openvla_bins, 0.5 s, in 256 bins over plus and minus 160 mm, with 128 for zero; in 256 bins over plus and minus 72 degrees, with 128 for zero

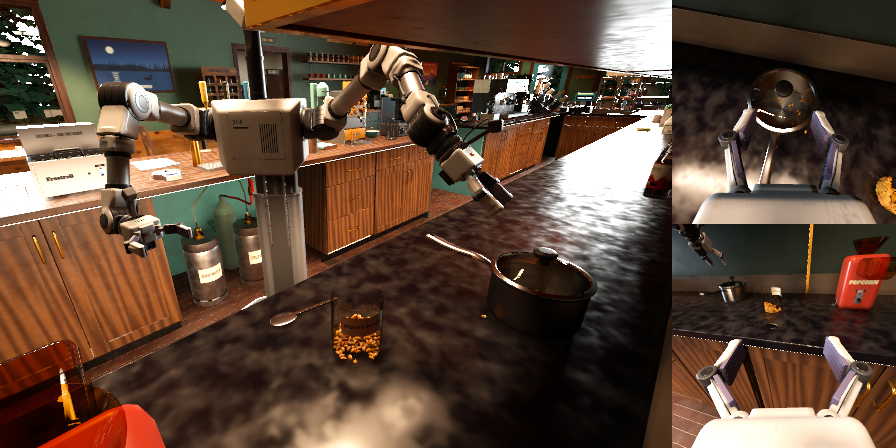R -376 41 712, 84 23 -49, -54 33 -77, 96. L 328 -41 634, 62 76 -19, -61 31 -73, 70. Camera 434, -2 -92 -39

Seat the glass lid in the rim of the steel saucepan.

done
